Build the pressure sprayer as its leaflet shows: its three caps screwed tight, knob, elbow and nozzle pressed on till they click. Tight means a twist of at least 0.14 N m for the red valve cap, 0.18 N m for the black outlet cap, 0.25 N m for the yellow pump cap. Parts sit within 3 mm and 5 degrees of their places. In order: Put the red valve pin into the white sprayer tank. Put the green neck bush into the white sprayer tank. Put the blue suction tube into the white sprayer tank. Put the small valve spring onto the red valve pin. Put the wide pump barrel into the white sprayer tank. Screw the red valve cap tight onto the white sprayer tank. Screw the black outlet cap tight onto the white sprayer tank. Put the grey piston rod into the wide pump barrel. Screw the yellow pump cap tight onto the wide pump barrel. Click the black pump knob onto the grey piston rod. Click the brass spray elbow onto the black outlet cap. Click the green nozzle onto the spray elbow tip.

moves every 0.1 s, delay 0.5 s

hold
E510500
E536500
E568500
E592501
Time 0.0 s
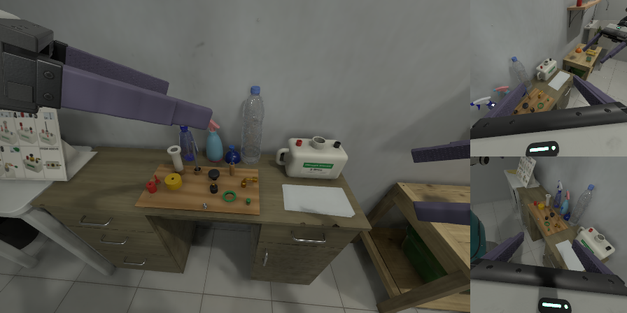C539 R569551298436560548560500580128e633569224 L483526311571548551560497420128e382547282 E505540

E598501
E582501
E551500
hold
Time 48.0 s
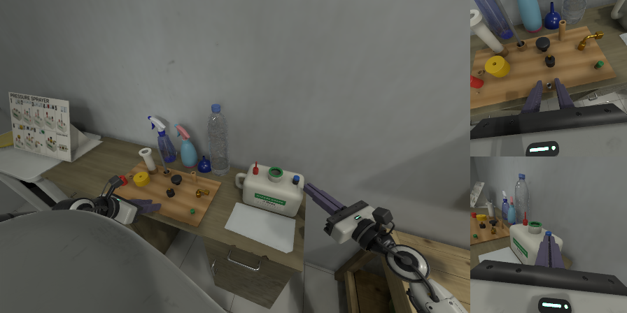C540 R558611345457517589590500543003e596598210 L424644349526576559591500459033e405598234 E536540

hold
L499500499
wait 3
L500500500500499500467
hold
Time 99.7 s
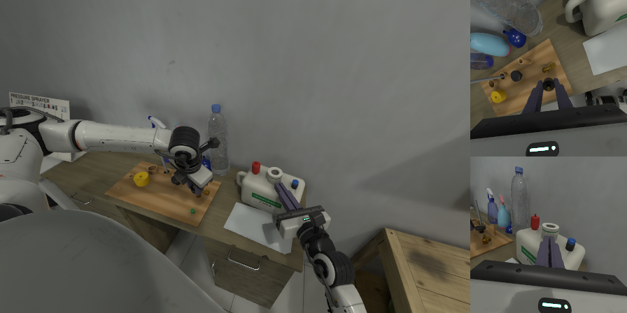C539 R537614349478515596597500522003e558615211 L471620350487594530585526454029e405549325 E536540

L562484500500458486500e555473508
Re502500499 L563485502499457486500e551482502
L563487504497457486500e548494498
L564491505495457486500
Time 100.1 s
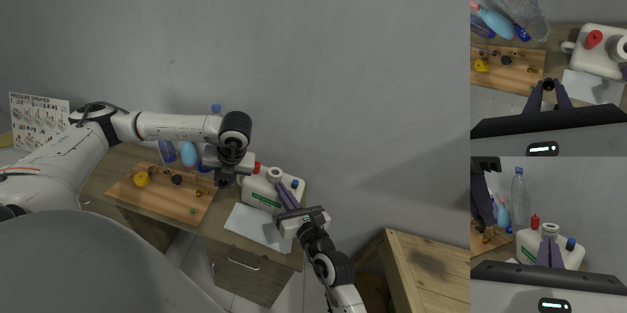C539 R537614349478515596597500522003e558615211 L497609347483595527598514512029e434548338 E536540

L564494506493458487500
L561497506493461488500
L543508506495472491500
L523519505497485495500
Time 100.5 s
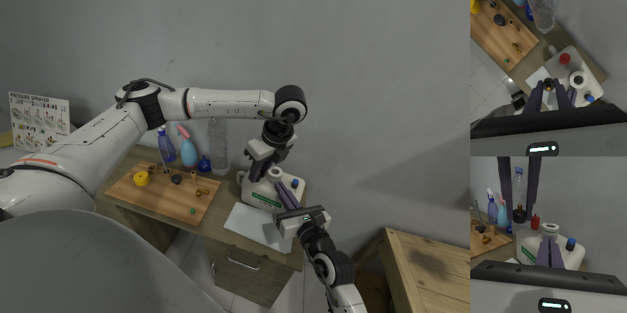C539 R537614349478515596597500522003e559616211 L521602347486598517576499564029e453541340 E536540

L509520503499494497500
L502513502
L500506502
L500503502
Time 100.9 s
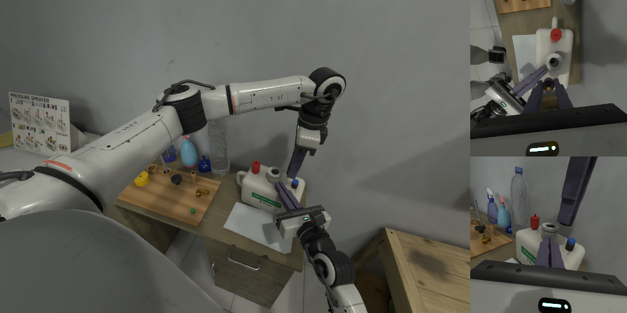C539 R537614349478515596597500522003e559615211 L549600349498600501522499598029e477542335 E536540

hold
hold
L500502500
L500504500499500500500
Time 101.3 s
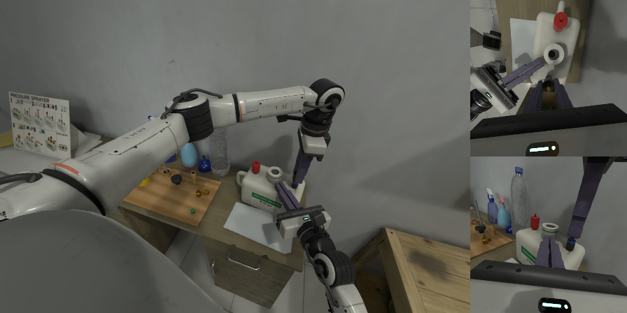C539 R537614349478515596597500523003e559615211 L551606350501600500517499599029e478544334 E536540

L500508501
L500511501
L500513501
L500512501
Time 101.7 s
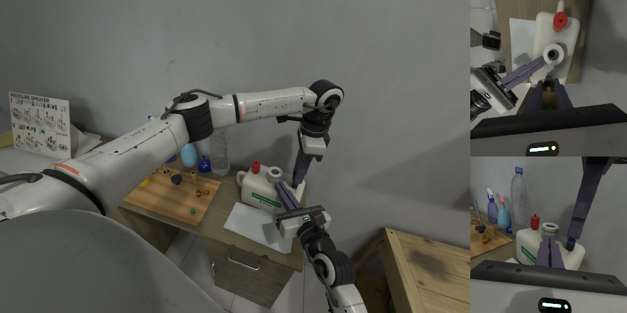C539 R537614349478515596597500523003e559615211 L551606350501600500517499599029e478545334 E536540

L500508501
hold
hold
L500503500500524501500
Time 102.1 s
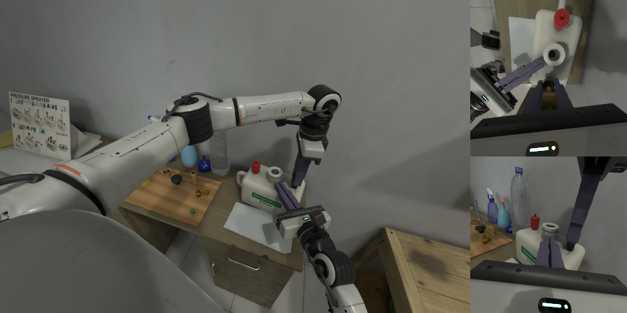C539 R537614349478515596597500523003e559615211 L551609350501600500517500599029e478546334 E536540

L500504500500548501500
L500504500500556500500
L500504500500558500500
L500504500500558501500
L500504500500558500500
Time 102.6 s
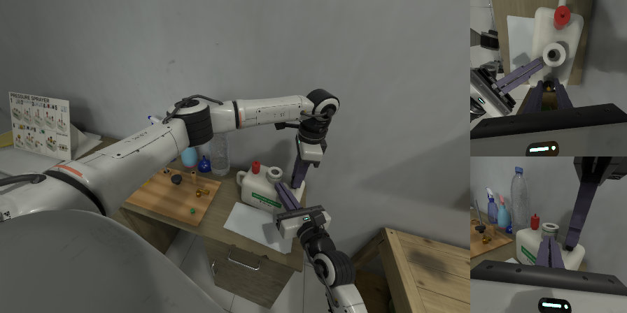C539 R537614349478515596597500523003e559615211 L551611350501600500522500598029e478547334 E536540

L500504500500558500500
L499504500500558501500
L500504500500557500500
L500504500500557500500
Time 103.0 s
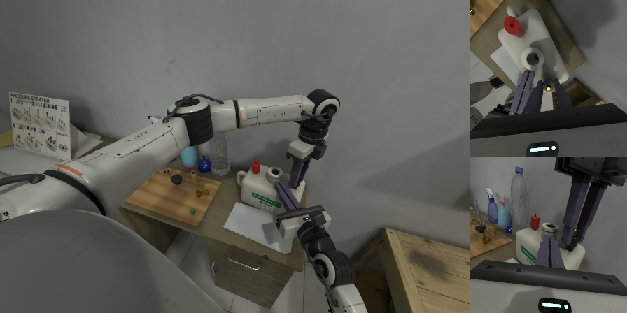C539 R537614349478515596597500523003e559615211 L551612350500600500588500548029e478546334 E536540

L500504500500558500500
L499504501500558500500
L499504501500558500500
L499504501500558500500
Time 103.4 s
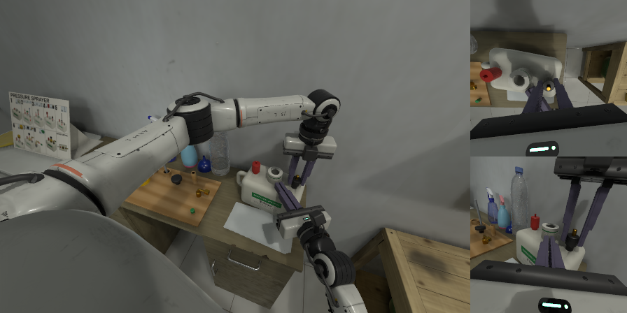C539 R537614349478515596597500523003e559615211 L551612350500600500593500463029e478546334 E536540

L500504501500558500500
L500504501501558500500
L500504501501557500500
L499504501500557500500
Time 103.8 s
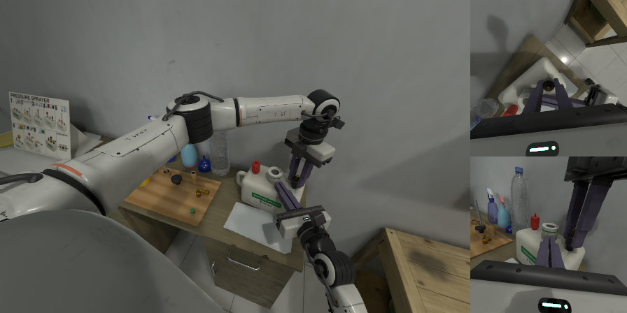C539 R537614349478515596597500523003e559615211 L551612350500600500531500405029e478545334 E536540

L499504501500558500500
L500504501501558500500
L500504501501558500500
L500504501500558500500
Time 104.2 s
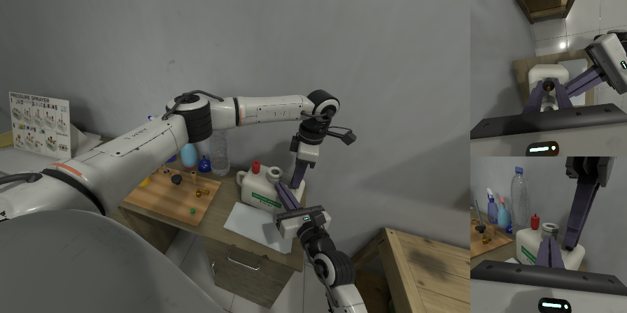C539 R537614349478515596597500523003e559615211 L551612350501600500456500410029e478545334 E536540

L500504501500557500500
L500504501500557500500
L500504501500558500500
L500504501500554500500
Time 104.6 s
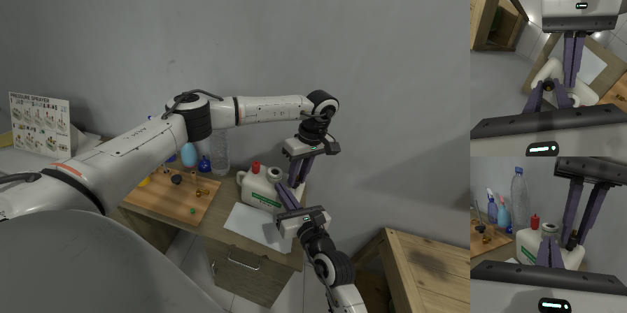C539 R537614349478515596597500523003e559615211 L551612350501600500401501487029e478544334 E536540

L500503501500533500500
L500503501500512500500
hold
hold
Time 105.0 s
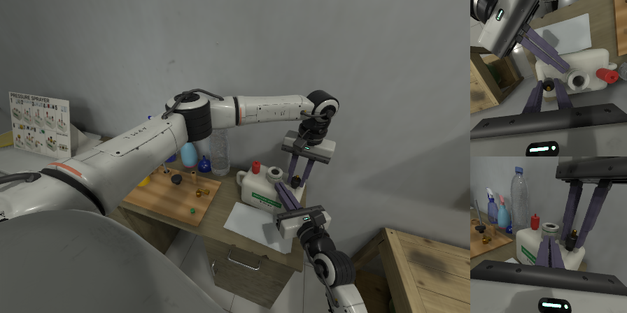C539 R537614349478515596597500523003e559615211 L551612350501600500426501567029e478544334 E536540

L500503501500500500510
L500503501500500500509
hold
hold
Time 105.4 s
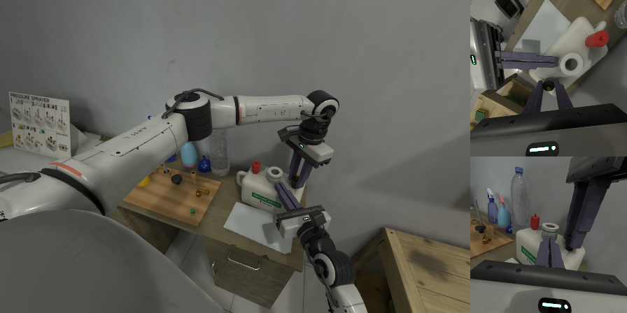C539 R537614349478515596597500523003e559615211 L551612350500600500459501591029e478544334 E536540

hold
L500501501
L500501501500496500500
L500500501500478500500
L500499501500458500500
L500499501500449500500
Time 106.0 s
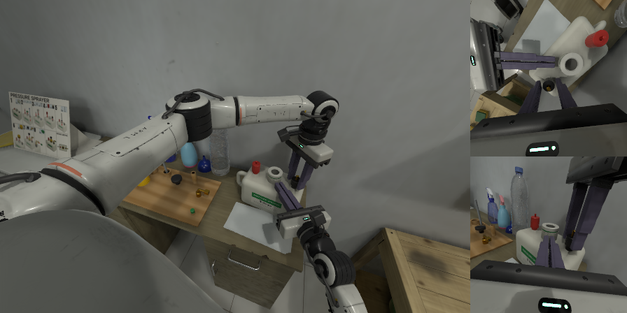C539 R537614349478515596597500523003e559615211 L551613350500600500459501591038e478544334 E536540

L501500501500447500500
L501501501499447500500
L500501500499447500500
L500501500500447500500
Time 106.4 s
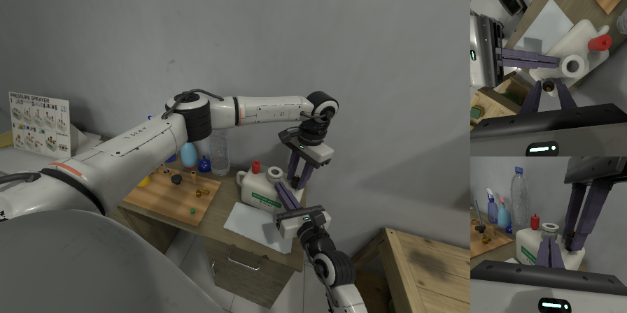C539 R537614349478515596597500523003e559615211 L551613350501600500446500584038e477544334 E536540

L500501501500447500500
L500501501500447500500
L500501501500447500500
L501501501500447500500
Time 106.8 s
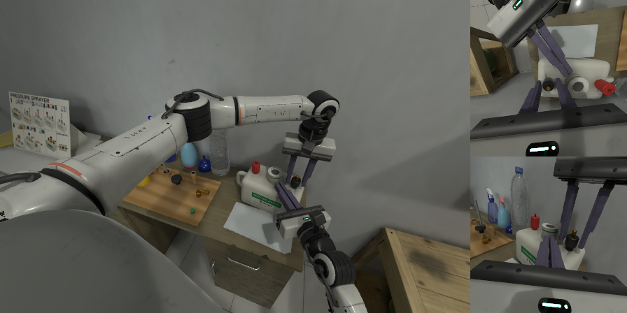C539 R537614349478515596597500523003e559615211 L551612350500600500400500510038e478544334 E536540

L500501501500447500500
L500501501500447500500
L500501501500447499500
L501501501500447499500
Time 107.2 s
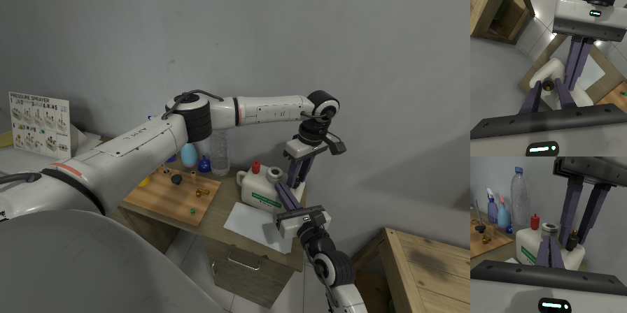C539 R537614349478515596597500523003e559615211 L551612350500600501419500442038e478545334 E536540

L501501501500447500500
L501500500500447500500
L500500500500447500500
L500501501499447500500
